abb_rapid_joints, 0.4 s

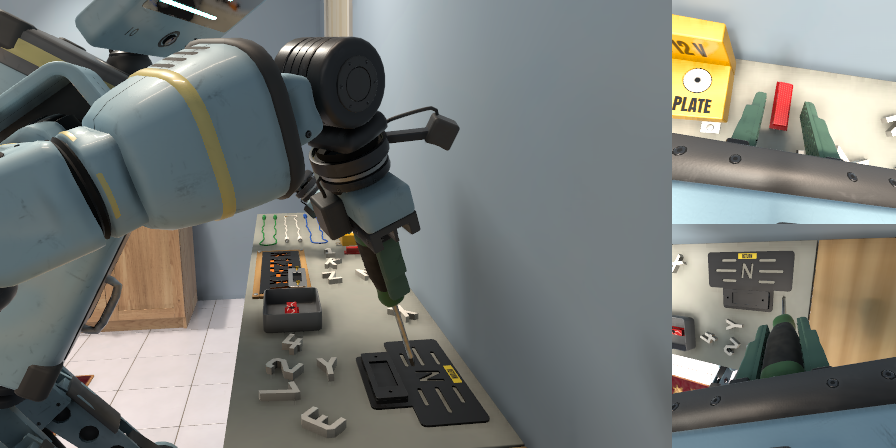R joints -27 82 76 123 -78 83 -161, 403 -426 208, 34 27 -90, 18 -96 -21, 29. L joints 54 69 -29 113 -126 52 25, 568 386 70, 69 -16 -70, -22 -98 1, 38. Torso joints 379. Base. Camera 235 -927 381, 22 95 -22, 97 -23 -1
T_ROB_R: MoveAbsJ [-26.7,82.1,75.5,122.9,-78.1,83.4,-160.9], vmax, fine, tool0;
T_ROB_R: g_MoveTo 28.9;
T_ROB_L: MoveAbsJ [53.8,69.0,-29.1,113.1,-125.6,52.3,24.7], vmax, fine, tool0;
T_ROB_L: g_MoveTo 38.2;
Set_torso [378.8];
Set_base [0.0,0.0,0.0];

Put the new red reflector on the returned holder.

T_ROB_R: g_MoveTo 0.0;
T_ROB_L: MoveAbsJ [54.7,64.7,-30.9,110.0,-128.9,53.0,24.1], vmax, fine, tool0;
T_ROB_L: g_MoveTo 35.2;
Set_base [-0.1,-0.1,0.0];
